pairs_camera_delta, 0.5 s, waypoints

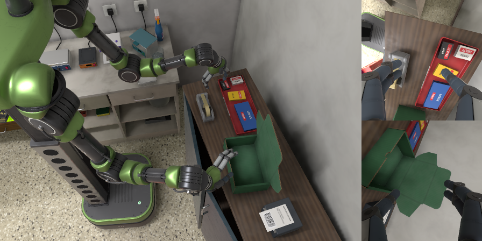R 190 165 1173, 71 -36 60, 0 -85 -52, 89, tips 0 -54 146, 12 53 146, -12 53 146. L 170 -191 1517, 2 51 86, 91 -36 19, 80, tips 0 49 146, 12 -48 147, -12 -48 147. Base. Camera 2307, -3 -51 -86

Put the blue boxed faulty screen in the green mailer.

R: position x=-1 y=+1 z=-1 grip=+1 thumb thumb_x=+0 thumb_y=+0 thumb_z=+0 index index_x=+0 index_y=+0 index_z=+0 middle middle_x=+0 middle_y=+0 middle_z=+0 | L: position x=-1 y=+1 z=-1 rotation rx=+0.0 ry=+0.1 rz=+0.0 grip=+1 thumb thumb_x=+0 thumb_y=+0 thumb_z=+0 index index_x=+0 index_y=+0 index_z=+0 middle middle_x=+0 middle_y=+0 middle_z=+0 | base forward=+79 left=-38 turn_left=-7.6
